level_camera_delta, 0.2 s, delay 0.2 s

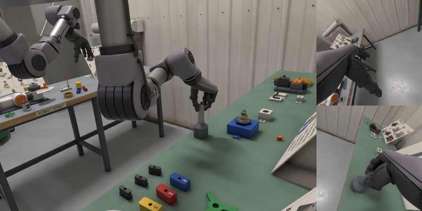R 135 334 817, -5 99 8, 87 1 49, 13, tips 15 30 124, 21 56 124, 5 58 124, -12 43 56, -28 40 50. L -375 161 1137, 0 100 0, -29 0 -96, 96, tips 15 12 123, 26 -105 124, 5 -106 125, -16 -106 122, -40 -102 103. Base. Camera 455, -3 36 93, 100 8 0

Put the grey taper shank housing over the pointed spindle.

R504485500500496500488t505535484i499485493m500483492r500500500l500500500 L500500500500500500500 B500500500
